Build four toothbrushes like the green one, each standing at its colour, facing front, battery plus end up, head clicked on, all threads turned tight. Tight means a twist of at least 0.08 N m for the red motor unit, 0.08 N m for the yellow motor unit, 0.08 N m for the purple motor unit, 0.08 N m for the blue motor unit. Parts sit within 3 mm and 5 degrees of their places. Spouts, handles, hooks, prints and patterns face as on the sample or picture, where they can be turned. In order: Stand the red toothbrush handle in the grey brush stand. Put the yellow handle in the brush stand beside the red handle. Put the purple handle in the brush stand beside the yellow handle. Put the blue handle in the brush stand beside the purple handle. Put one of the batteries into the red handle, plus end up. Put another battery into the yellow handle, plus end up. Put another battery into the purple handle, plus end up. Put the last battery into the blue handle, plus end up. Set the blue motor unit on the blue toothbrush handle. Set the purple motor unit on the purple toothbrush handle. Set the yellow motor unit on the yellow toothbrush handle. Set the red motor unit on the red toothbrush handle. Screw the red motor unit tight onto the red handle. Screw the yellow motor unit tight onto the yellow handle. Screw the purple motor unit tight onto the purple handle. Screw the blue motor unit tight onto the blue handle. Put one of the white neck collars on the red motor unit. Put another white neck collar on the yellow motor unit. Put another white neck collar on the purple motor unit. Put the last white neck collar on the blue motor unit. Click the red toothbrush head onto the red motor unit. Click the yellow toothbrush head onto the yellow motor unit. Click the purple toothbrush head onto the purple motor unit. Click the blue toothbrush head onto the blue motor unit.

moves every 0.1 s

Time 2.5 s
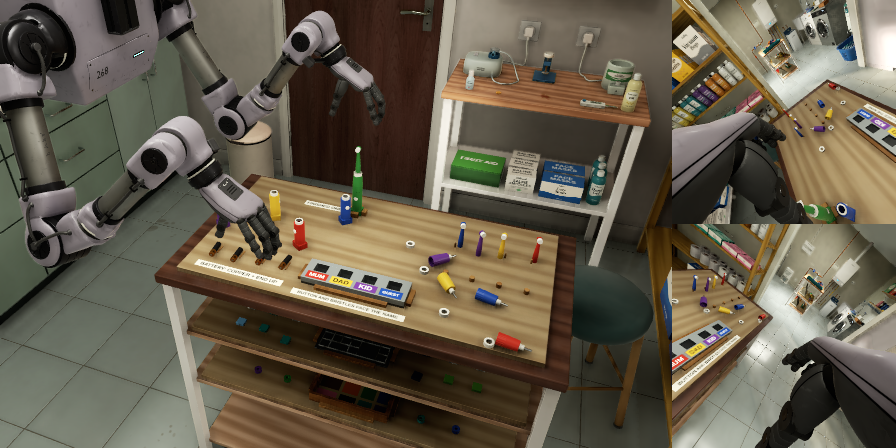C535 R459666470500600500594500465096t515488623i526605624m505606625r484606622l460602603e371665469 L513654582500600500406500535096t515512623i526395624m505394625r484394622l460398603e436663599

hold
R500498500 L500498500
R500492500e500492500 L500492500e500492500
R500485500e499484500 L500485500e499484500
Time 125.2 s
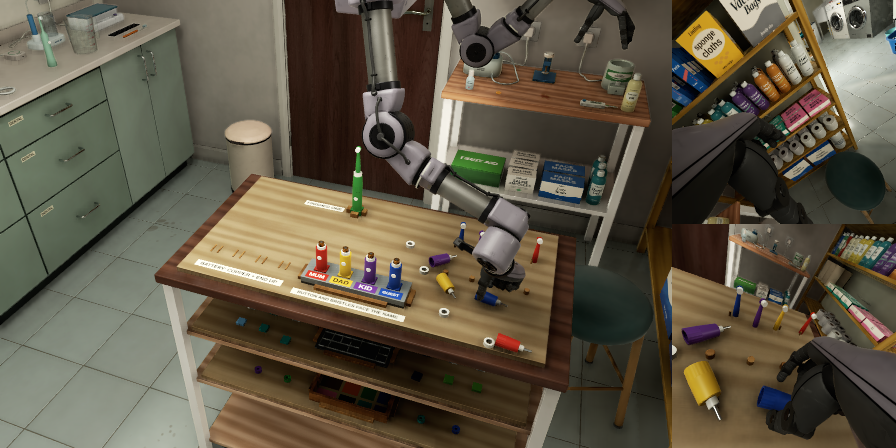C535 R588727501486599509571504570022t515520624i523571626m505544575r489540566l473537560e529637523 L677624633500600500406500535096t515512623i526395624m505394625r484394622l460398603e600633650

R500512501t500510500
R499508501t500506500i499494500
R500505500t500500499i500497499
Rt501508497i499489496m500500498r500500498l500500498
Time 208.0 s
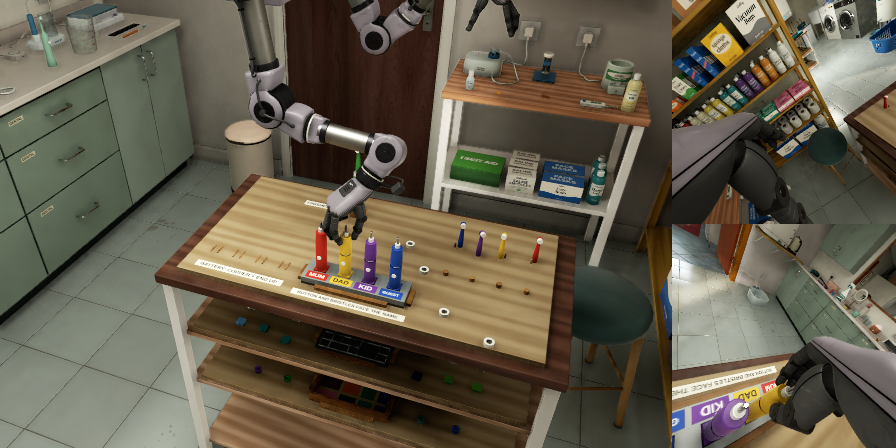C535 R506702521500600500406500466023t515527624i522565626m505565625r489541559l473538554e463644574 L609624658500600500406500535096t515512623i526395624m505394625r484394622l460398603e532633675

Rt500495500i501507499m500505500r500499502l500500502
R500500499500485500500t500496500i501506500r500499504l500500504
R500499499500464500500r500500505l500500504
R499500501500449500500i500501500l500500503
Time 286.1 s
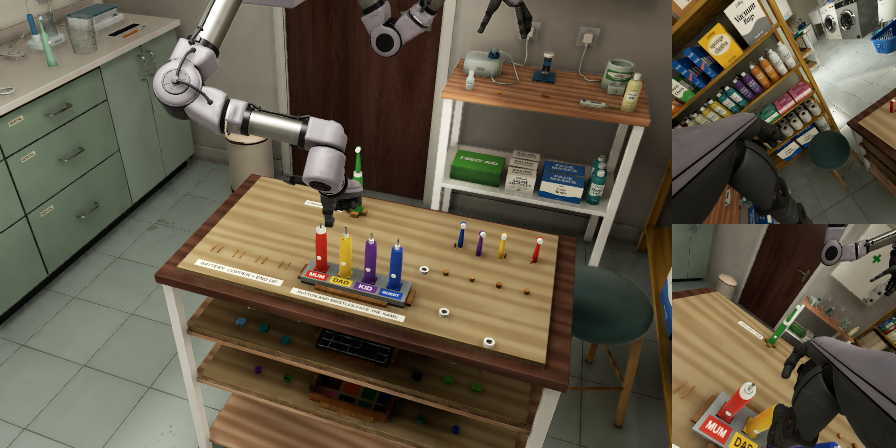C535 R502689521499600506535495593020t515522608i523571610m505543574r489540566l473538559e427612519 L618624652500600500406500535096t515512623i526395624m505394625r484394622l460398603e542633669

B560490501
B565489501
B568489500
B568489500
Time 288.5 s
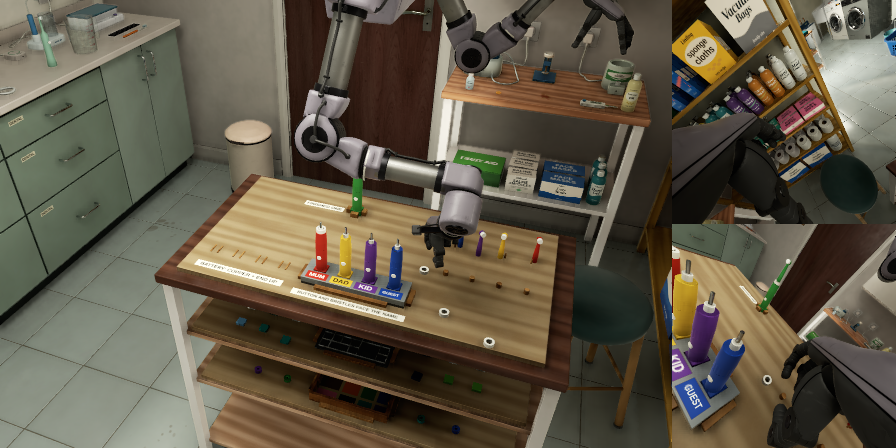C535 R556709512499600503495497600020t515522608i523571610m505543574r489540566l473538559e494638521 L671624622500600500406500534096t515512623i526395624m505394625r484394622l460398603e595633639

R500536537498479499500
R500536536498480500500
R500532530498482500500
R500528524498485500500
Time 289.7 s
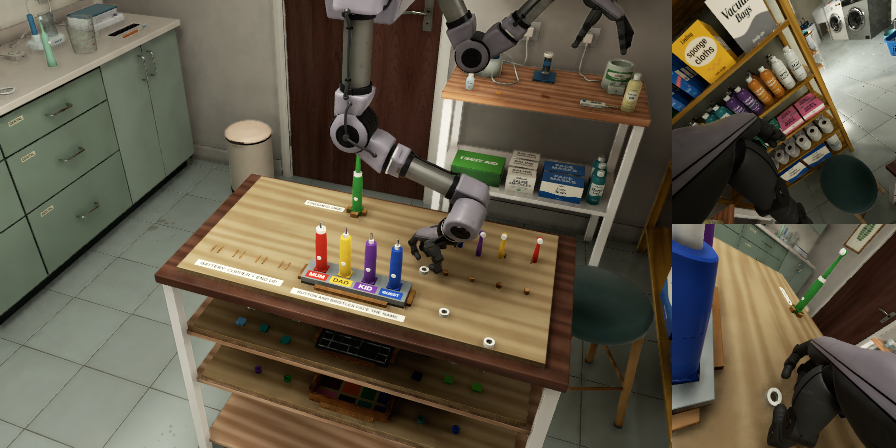C535 R556731530500600500458500591020t515522608i523571610m505543574r489540566l473538559e511644545 L671624622500600500406500534096t515512623i526395624m505394625r484394622l460398603e595633639

R499514501t500505500i499494500
R500512501t500508500i499491500
R500509500t500510500i499490500
R499506500t500508500i499494500
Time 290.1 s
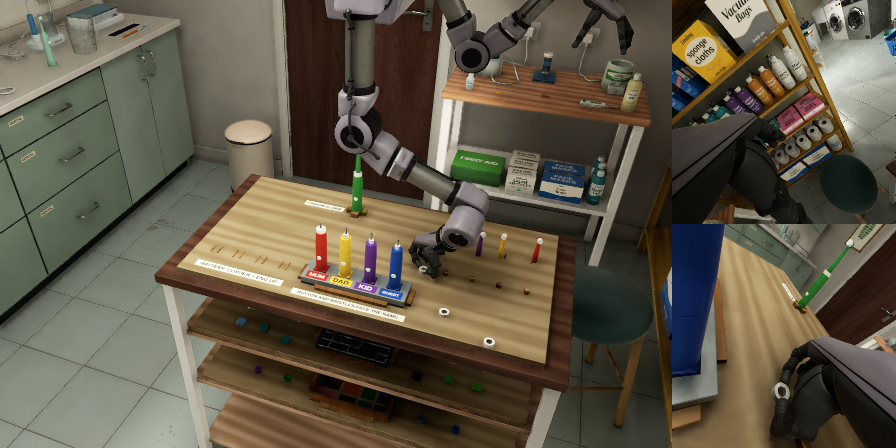C535 R556735530500600500458500591008t515530609i522561610m505543574r489540566l473538559e513644545 L671624622500600500406500534096t515512623i526395624m505394625r484394622l460398603e595633639

R500504499t500499500i500499499
R500503500t501496498i500496497m500500499r500500499l500500499
Rt501500498i499493496m500500497r500500497l500500497
Rt501504498i499492497
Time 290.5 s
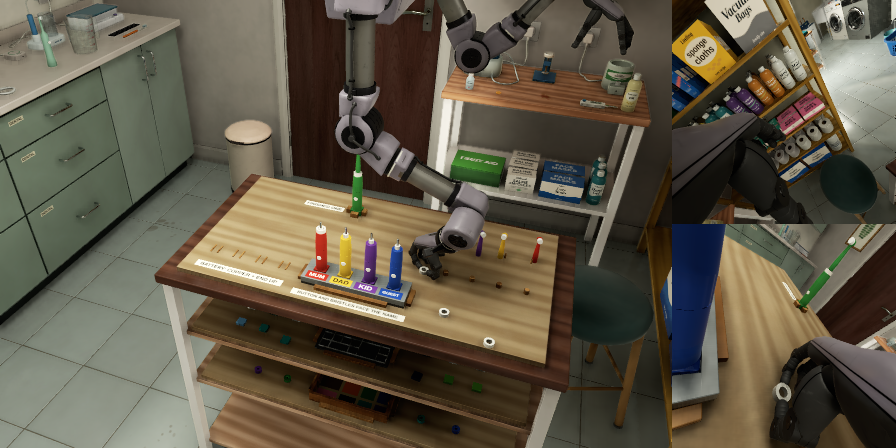C535 R556736530500600500458500591009t515527608i522559608m505543572r489540564l473538557e514644544 L671624622500600500406500534096t515512623i526395624m505394625r484394622l460398603e595633639

Rt501506498i500495498m500500497r500500497l500500498
Rt501508498i499492498m500500497r500500497l500500498
Rm500500497l500500498
Ri499491497m500500497r500500497l500500498
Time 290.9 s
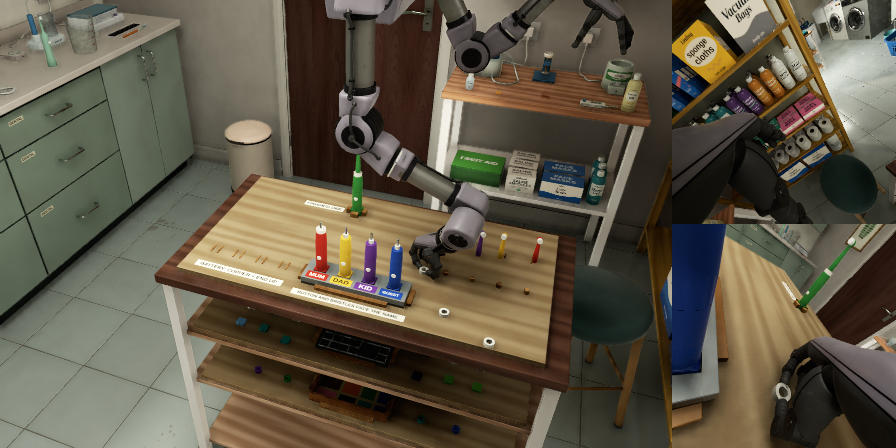C535 R556736530500600500458500591008t515528608i522559610m505543569r489540561l473538555e514644544 L671624622500600500406500534096t515512623i526395624m505394625r484394622l460398603e595633639

Rt501508497m500500497l500501498
Rm500500497r500501497l500501498
R500499500
R500490500m500500497r500501498l500501498
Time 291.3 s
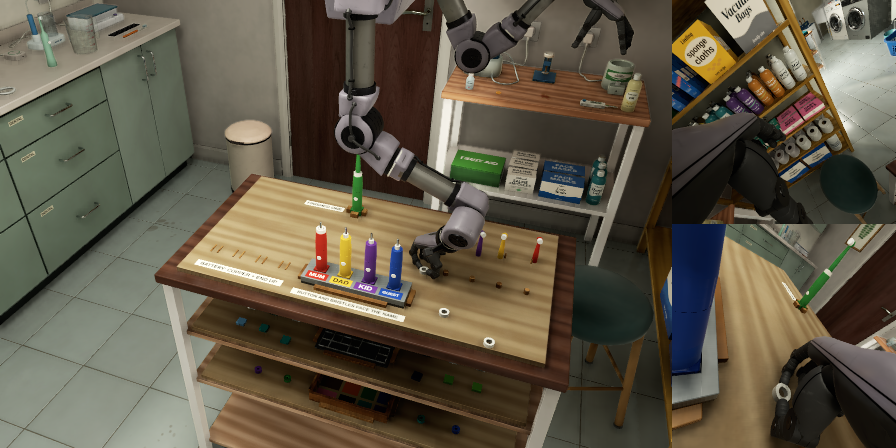C535 R556735530500600500458500591008t515528608i522559610m505543565r488541557l473539553e514644544 L671624622500600500406500534096t515512623i526395624m505394625r484394622l460398603e595633639

R498477500
R492463498
R483453497m500502499r500501499l500501499
R473451495
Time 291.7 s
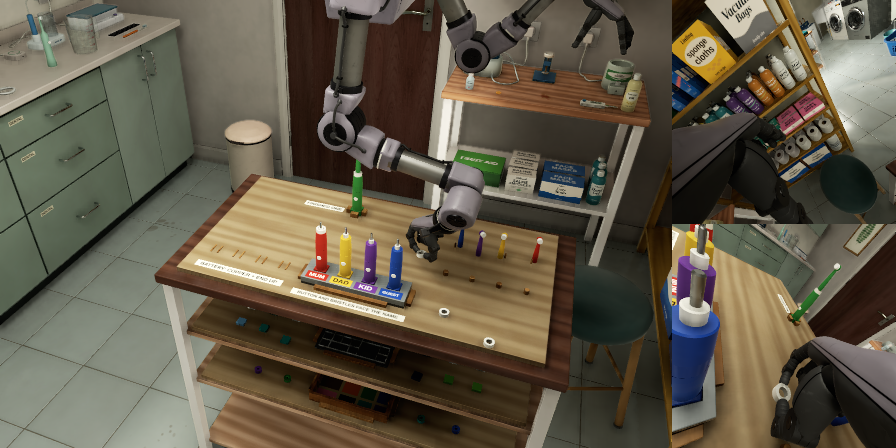C535 R552719529500600500458500591009t515528608i522559610m505544563r488542556l472540551e504644546 L671624622500600500406500534096t515512623i526395624m505394625r484394622l460398603e595633639

R465454494500500500500
R459460493
R456464493
R453466491
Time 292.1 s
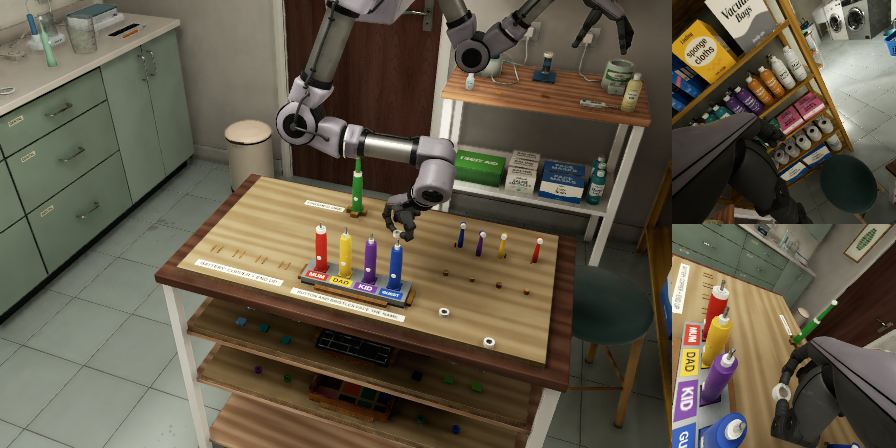C535 R535703526500600499458501591009t515528608i522559610m505545563r488542556l472540551e482637540 L671624622500600500406500534096t515512623i526395624m505394625r484394622l460398603e595633639

R452469491
R450473491
R448476492
R453487493
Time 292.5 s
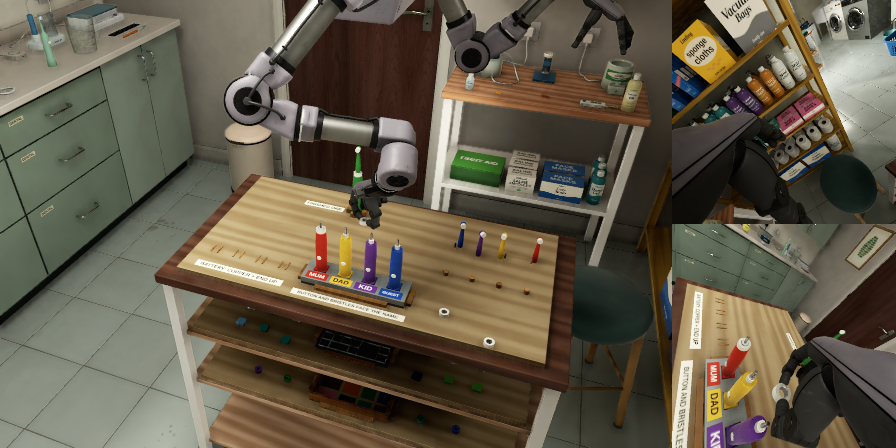C535 R515692523500600499458501591009t515528608i522559610m505545563r488542556l472540551e458617519 L671624622500600500406500534096t515512623i526395624m505394625r484394622l460398603e595633639

R462497494
R477504496
R490505498
hold
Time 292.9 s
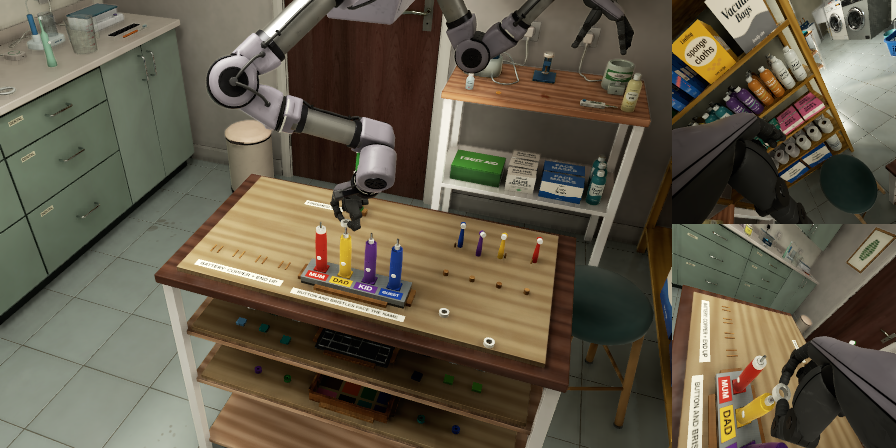C535 R507693522500600499458501591009t515528608i522559610m505545563r488542556l472540551e452604509 L671624622500600500406500534096t515512623i526395624m505394625r484394622l460398603e595633639

hold
R500500500
hold
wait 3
R500501500502500501500
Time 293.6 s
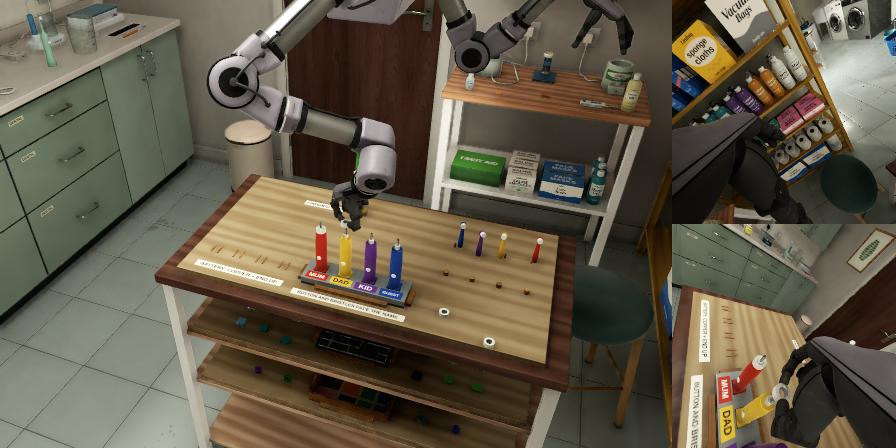C535 R507694522500600499458500591009t515528608i522559610m505545563r488542556l472540551e452604510 L671624622500600500406500534096t515512623i526395624m505394625r484394622l460398603e595633639

R500503499505500502500
R501505499505500502500
R501506499i499491494
R500506501
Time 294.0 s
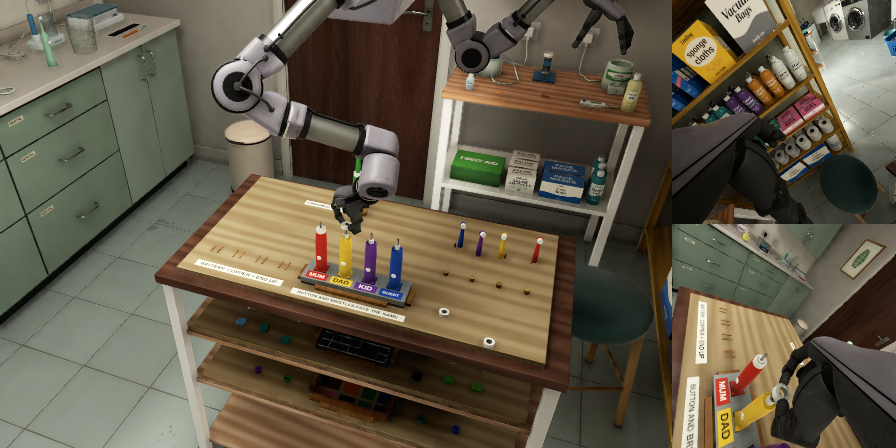C535 R507695522498600505458495591009t515528608i522559610m505545563r488542556l472540551e454607509 L671624622500600500406500534096t515512623i526395624m505394625r484394622l460398603e595633639

R499506500
R500506500
R501506500
R500506500
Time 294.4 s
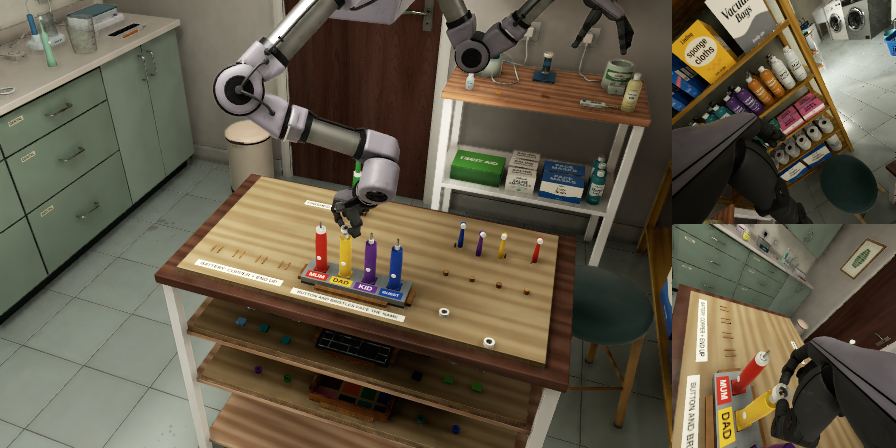C535 R507698522498600505458495591009t515528608i522559610m505545563r488542556l472540551e455609512 L671624622500600500406500534096t515512623i526395624m505394625r484394622l460398603e595633639

R500506500
R500506500
R500506500
R500506500
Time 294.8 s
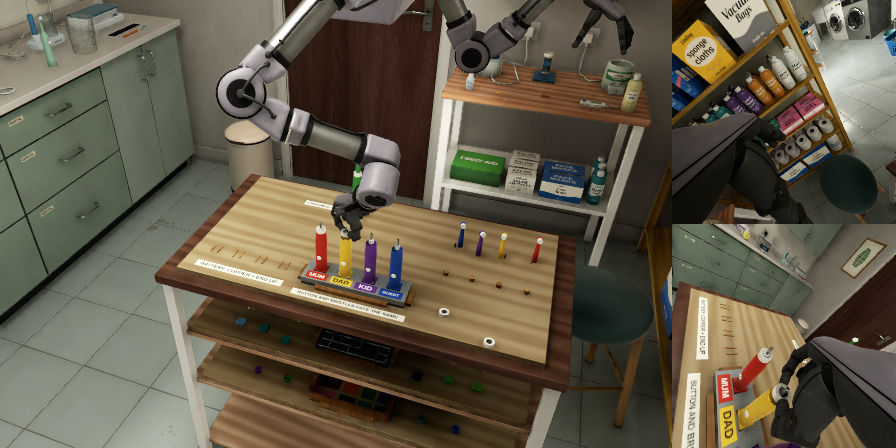C535 R507700522498600505458495591009t515528608i522559610m505545563r488542556l472540551e455612515 L671624622500600500406500534096t515512623i526395624m505394625r484394622l460398603e595633639

R500506500
R500506500
R500505500
hold
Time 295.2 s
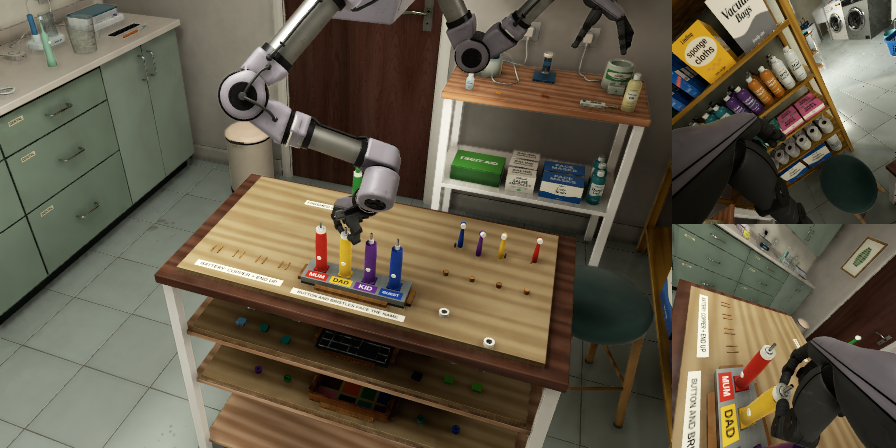C535 R507702522498600505459495591009t515528608i522559610m505545563r488542556l472540551e456614517 L671624622500600500406500534096t515512623i526395624m505394625r484394622l460398603e595633639

R500500500t502507498
hold
hold
R500500500
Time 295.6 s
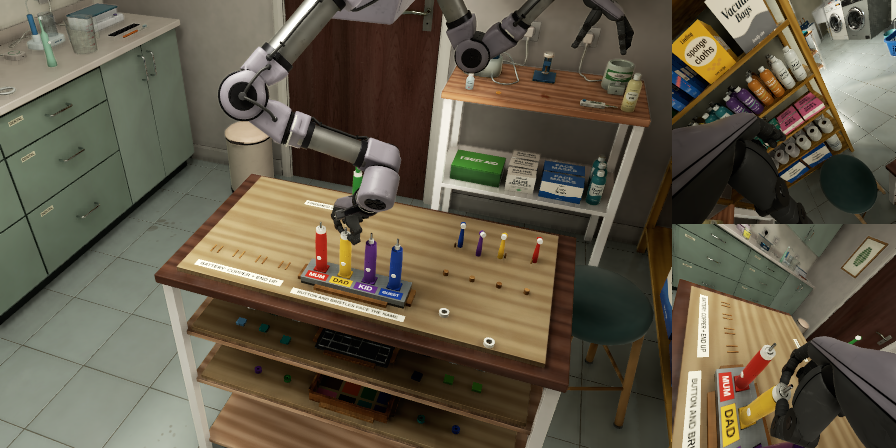C535 R507702522498600505459495591009t515528608i522559609m505545563r488542556l472540551e456614517 L671624622500600500406500534096t515512623i526395624m505394625r484394622l460398603e595633639

hold
hold
R499499500t501504499i500495498
Rt499500500i500499500
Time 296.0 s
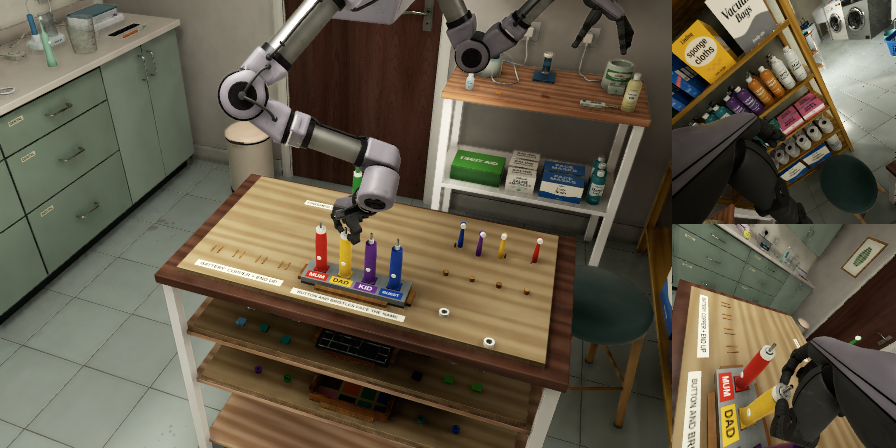C535 R506702522498600505458495591009t515528608i522559610m505545563r488542556l472540551e456613517 L671624622500600500406500534096t515512623i526395624m505394625r484394622l460398603e595633639

Rt500499500i500501500
hold
Rt500499499i500501499
Rt500498500i500501500
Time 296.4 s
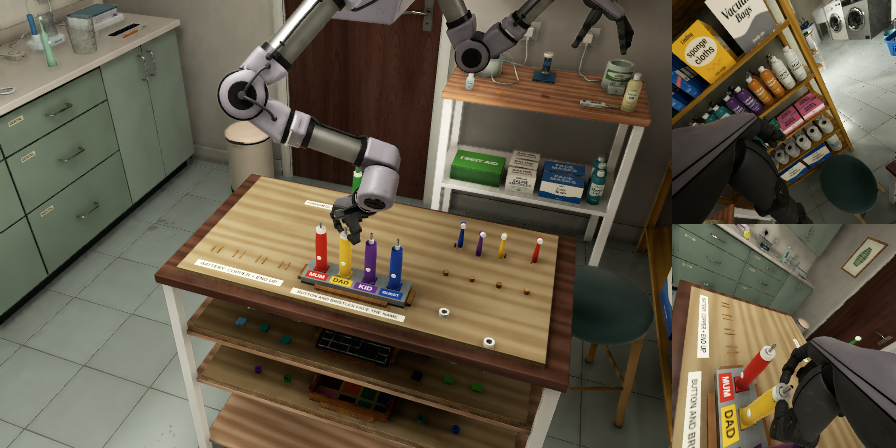C535 R506702522498600505458495591012t515526608i522561610m505545563r488542556l472540551e456613517 L671624622500600500406500534096t515512623i526395624m505394625r484394622l460398603e595633639

Rt500494500i500505500m500500501
Rt501492500i501510500m500499505r500498505l500499504
Rt501496500m500499506r500497506
Rm500500506r500498506l500499504
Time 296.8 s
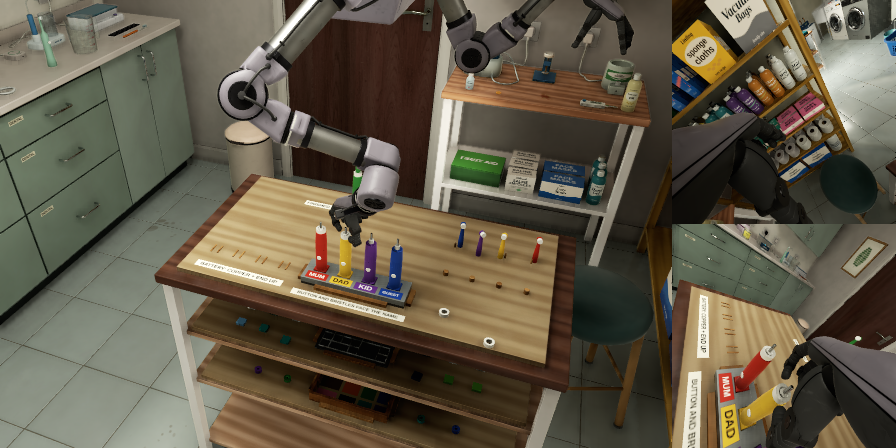C535 R506702522498600505458495591023t516520608i523570610m505544568r489540561l472539554e456613517 L671624622500600500406500534096t515512623i526395624m505394625r484394622l460398603e595633639

R500496500t500502500m500500506r500500505l500499504
R500483500m500499505r500500504l500499504
R502472495500501500500l500499504
R508473479500504500500l500499502
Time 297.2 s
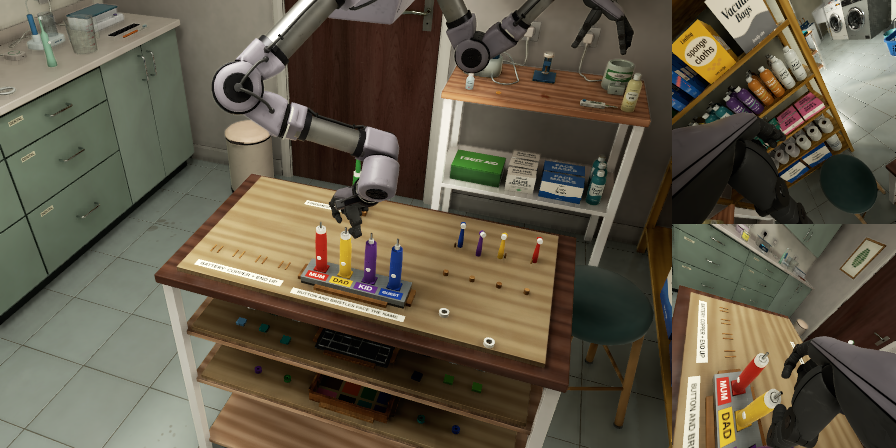C535 R507694520498600504459495591021t516521608i523571610m505543574r489540565l473538559e454607510 L671624622500600500406500534096t515512623i526395624m505394625r484394622l460398603e595633639

R515484463500508500500m500500501
R521497453500509500500
R525507452499510500500
R530514457499510500500
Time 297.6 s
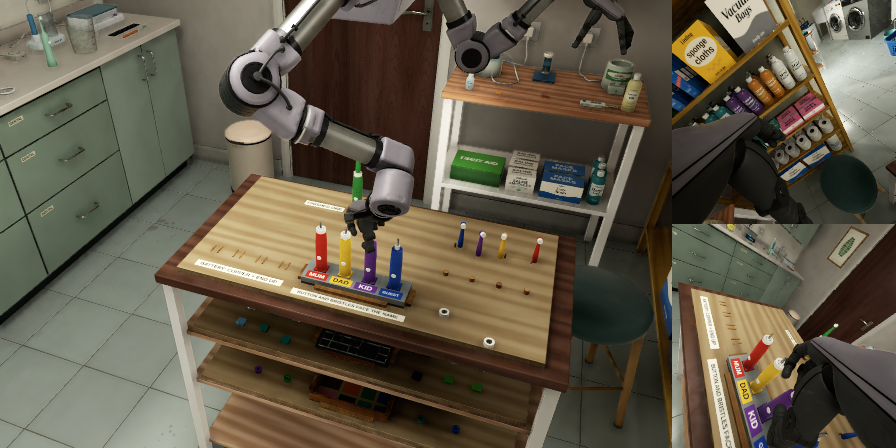C535 R516694502498600504472496596021t516521608i523571610m505543574r489540566l473538559e463597489 L671624622500600500406500534096t515512623i526395624m505394625r484394622l460398603e595633639

R534518460499510500500
R539521468499509499500
R543523475499509499500
R546525485499509500500
